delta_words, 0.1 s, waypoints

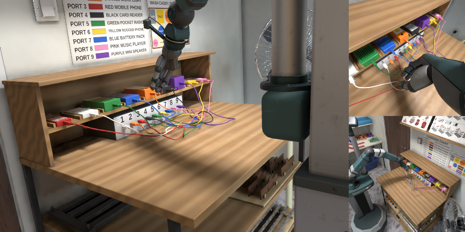R -74 148 967, -54 81 -24, 23 41 88, 12, tips 15 33 124, 24 60 126, 6 61 126. Base. Camera 1117, -2 25 97, 100 8 0

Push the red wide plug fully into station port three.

R left 4 down 6 away 2 tipnear 4 cw 17 tipleft 8 close 7t500502500i500497500m500497500 B500500500
